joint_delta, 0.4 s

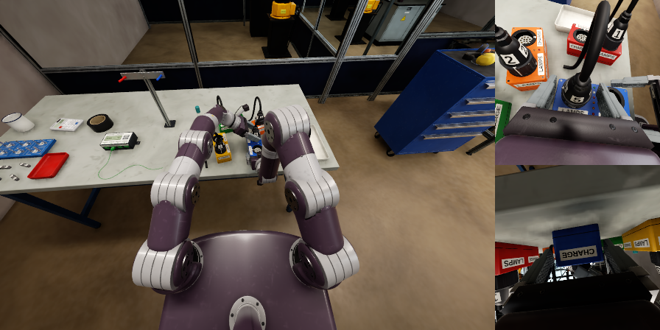R joints -19 51 -1 129 13 -59 -1, 541 -65 42, 85 10 -51, -12 99 -1, 94. L joints -8 64 16 34 -124 -64 -101, 644 -59 90, 9 -77 -63, -99 -12 0, 76. Torso joints 679. Camera 17 -2 695, 58 -1 -82, -2 -100 0

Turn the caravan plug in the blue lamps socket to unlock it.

R500499500500500501500460 L500502498498500499501460
